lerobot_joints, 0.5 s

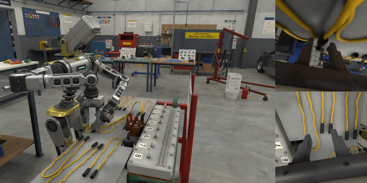R joints 104 78 -101 113 -87 91 -61, 380 -361 196, 0 0 -100, -99 -11 0, 41. L joints 63 13 -102 94 98 -36 129, 270 -144 23, -33 -67 -66, 90 -44 0, 32. Torso joints 470. Base. Camera 830 -1159 610, -26 92 -28, 96 27 2
{"right_j1.pos": 103.6, "right_j2.pos": 77.5, "right_j3.pos": -101.0, "right_j4.pos": 112.6, "right_j5.pos": -86.5, "right_j6.pos": 90.9, "right_j7.pos": -61.4, "right_grip.pos": 37, "left_j1.pos": 62.5, "left_j2.pos": 13.2, "left_j3.pos": -101.9, "left_j4.pos": 94.0, "left_j5.pos": 97.9, "left_j6.pos": -36.4, "left_j7.pos": 129.2, "left_grip.pos": 30, "t1.pos": 469.6, "forward.pos": 0.0, "left.pos": 0.0, "turn_left.pos": 0.0}

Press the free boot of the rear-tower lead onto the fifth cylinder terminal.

{"right_j1.pos": 103.5, "right_j2.pos": 77.5, "right_j3.pos": -101.1, "right_j4.pos": 112.5, "right_j5.pos": -86.5, "right_j6.pos": 90.9, "right_j7.pos": -61.5, "right_grip.pos": 37, "left_j1.pos": 61.7, "left_j2.pos": 13.0, "left_j3.pos": -102.0, "left_j4.pos": 93.2, "left_j5.pos": 97.7, "left_j6.pos": -35.9, "left_j7.pos": 128.2, "left_grip.pos": 0, "t1.pos": 469.4, "forward.pos": 0.0, "left.pos": 0.1, "turn_left.pos": 0.0}
